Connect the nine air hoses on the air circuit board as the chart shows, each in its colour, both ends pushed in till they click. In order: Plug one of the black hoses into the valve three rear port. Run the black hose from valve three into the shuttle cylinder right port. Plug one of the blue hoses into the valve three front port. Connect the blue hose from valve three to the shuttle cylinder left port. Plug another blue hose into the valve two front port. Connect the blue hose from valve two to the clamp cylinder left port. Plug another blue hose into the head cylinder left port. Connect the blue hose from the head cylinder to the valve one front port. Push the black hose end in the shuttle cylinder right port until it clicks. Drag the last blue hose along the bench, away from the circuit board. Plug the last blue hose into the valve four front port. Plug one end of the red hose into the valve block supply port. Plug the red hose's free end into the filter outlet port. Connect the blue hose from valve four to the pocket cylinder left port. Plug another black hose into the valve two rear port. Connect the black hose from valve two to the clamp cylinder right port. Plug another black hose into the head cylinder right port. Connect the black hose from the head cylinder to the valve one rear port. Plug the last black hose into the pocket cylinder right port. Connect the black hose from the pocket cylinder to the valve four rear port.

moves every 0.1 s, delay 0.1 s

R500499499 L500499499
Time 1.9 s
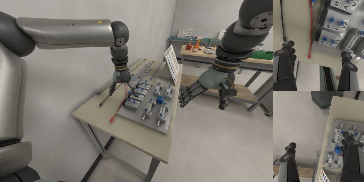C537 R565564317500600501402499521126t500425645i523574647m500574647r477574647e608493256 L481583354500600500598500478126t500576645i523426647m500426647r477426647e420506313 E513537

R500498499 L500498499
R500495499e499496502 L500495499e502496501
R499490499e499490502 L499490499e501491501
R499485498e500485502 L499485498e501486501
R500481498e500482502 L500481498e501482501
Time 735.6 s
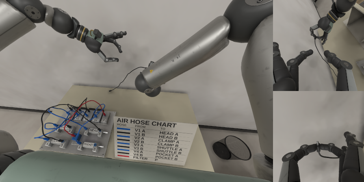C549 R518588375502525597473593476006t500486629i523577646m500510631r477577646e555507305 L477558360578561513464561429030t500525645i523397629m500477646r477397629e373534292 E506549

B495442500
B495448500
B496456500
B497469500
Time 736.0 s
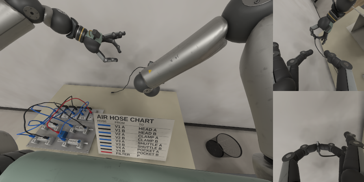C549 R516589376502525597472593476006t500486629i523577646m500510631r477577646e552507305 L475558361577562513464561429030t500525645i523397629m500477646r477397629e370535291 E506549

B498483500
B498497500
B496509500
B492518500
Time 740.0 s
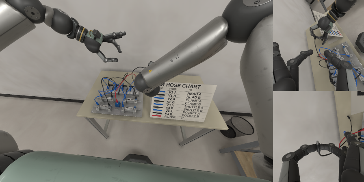C549 R517589375502526597473593476006t500486629i523578645m500510631r477578645e555507304 L475558361578562513464560429030t500525645i523397629m500477646r477397629e374534291 E506549

hold
hold
L504501501497499500500
L508503504493497500500
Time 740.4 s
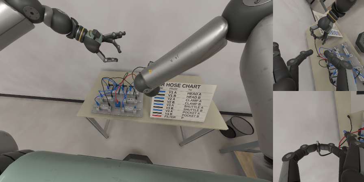C549 R517588375502525597473593476006t500486629i523578645m500510631r477578645e556507305 L475558361578561513464561429030t500525645i523397629m500477646r477397629e374535291 E506549

L513506508487495501500
L517509511482494501500
L521511513479492501500
L522512515477491502500
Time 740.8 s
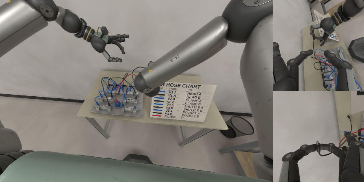C549 R517589376502525597473593476006t500486629i523578645m500510631r477578645e556507305 L481561365577564505470543415030t500525645i523397629m500477646r477397629e380533298 E506549

L522512515476490503500
L522512515477490503500
L522512514477490503500
L522512514478490503500
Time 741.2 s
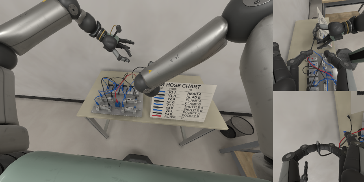C549 R517589375502525597473593476006t500486629i523578645m500510631r477578645e555507304 L489566371574567494481513403030t500525645i523397629m500477646r477397629e394532310 E506549

L522513513479491504500e543494520
L522514510482492504500
L523515504488494503500
L523518498494497502500
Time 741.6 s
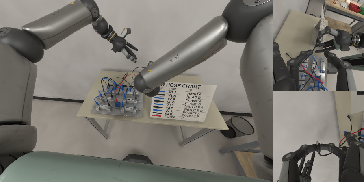C549 R516588375502525597473593476006t500486629i523578645m500510631r477578645e555507304 L499573377572567482495478402030t500525645i523397629m500477646r477397629e412530318 E506549

L521518495498498500500
L520516494
L514512495500500500500
L510508496
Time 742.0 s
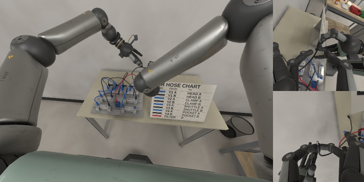C549 R516588375502525597473593476006t500486629i523578645m500510631r477578645e555507304 L507581376572566481498475403030t500525645i523397629m500477646r477397629e416536321 E506549

L505503497
hold
hold
hold
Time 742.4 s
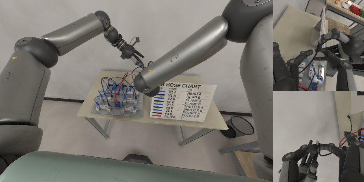C549 R516588375502525597473593476006t500486629i523578645m500510631r477578645e555507304 L509582376572566481497475403030t500525645i523397629m500477646r477397629e417537322 E506549

hold
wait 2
L500499497
hold
hold
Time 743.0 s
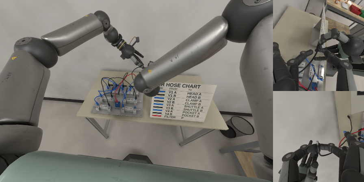C549 R516588375502525597473593476006t500486629i523578645m500510631r477578645e555507304 L509582375572566481497475403030t500525645i523397629m500477646r477397629e417537322 E506549

hold
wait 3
L505502498
L509505498
Rt500507497m500487491 L512507497
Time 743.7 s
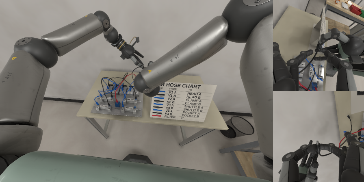C549 R516588375502525597473593476006t500486629i523578645m500510631r477578645e555507304 L509583375572566481497475403030t500525645i523397629m500477646r477397629e417537322 E506549

L512508497
L510507497
L507505497
L504502497
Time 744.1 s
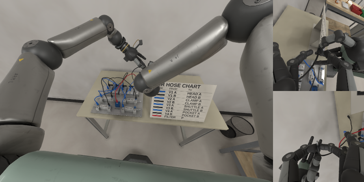C549 R516588375502525597473593476006t500486629i523578645m500510631r477578645e555507304 L514586375572566481497475403030t500525645i523397629m500477646r477397629e419540323 E506549

L502500497
hold
Lt500496500m500503500
Lt500494500m500505500
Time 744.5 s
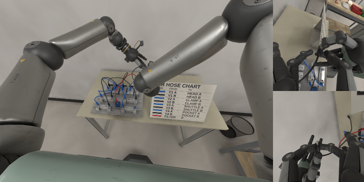C549 R516588375502525597473593476006t500486629i523578645m500510631r477578645e555507304 L515587375572566481497475403030t500525645i523397629m500477646r477397629e420540323 E506549

hold
Lt500494500m500505500
Lt500494500m500505500
Lt500494500m500505500
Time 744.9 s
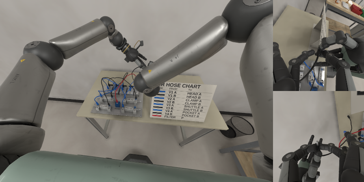C549 R516588375502525597473593476006t500486629i523578645m500510631r477578645e555507304 L515587375572566481497475403018t500518645i523397629m500482646r477397629e420540323 E506549

Lt500494500m500505500
Lt500499499m500505500
Lt500500499m500505500
Lt500495498m500505498
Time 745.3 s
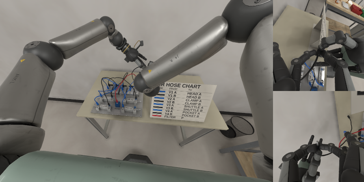C549 R516588375502525597473593476006t500486629i523578645m500510631r477578645e555507304 L515587375572566481497475403011t500515646i523397629m500487647r477397629e419540323 E506549

Lt500487495i500505504m500514493r500503503
Lt500481492i500506505m500522488r500506505
Lt500481492i500506505m500523488r500506505
Li500506505r500506505
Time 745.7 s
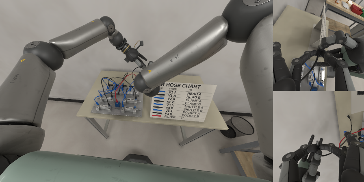C549 R516588375502525597473593476006t500486629i523578645m500510631r477578645e555507304 L515587375572566481497475403007t500514645i523402632m500489646r477401632e420540323 E506549

Rt500508496m500486491 Li500506505r500506505
Li500507505m500523488r500506505
Li500507504r500506505
Rt500510495m500484489 Li500507504
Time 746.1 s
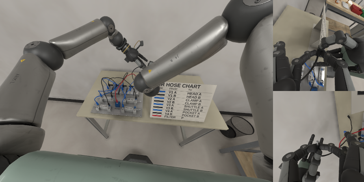C549 R516588375502525597473593476006t500486629i523578645m500510631r477578645e555507304 L515587375572566481497475403007t500513645i523407637m500489646r477407637e420540323 E506549

Rt500505498m500491495 Li500507504r500503502
Rt500500499m500499500 Li500507504
Rt500499500m500501500 Li500507504
hold
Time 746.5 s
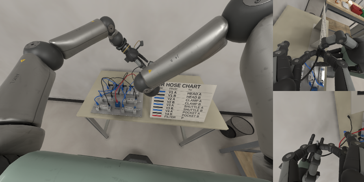C549 R516588375502525597473593476006t500486630i523578645m500510631r477578645e555507304 L515587375572566481497475403007t500513645i523416642m500489646r477413641e420540323 E506549

Rt500499499m500501499 Li500504502
Rt500499499m500501499
Rt500495500i500502499m500505500r500502499
Rt500490501i500512494m500509500r500512494
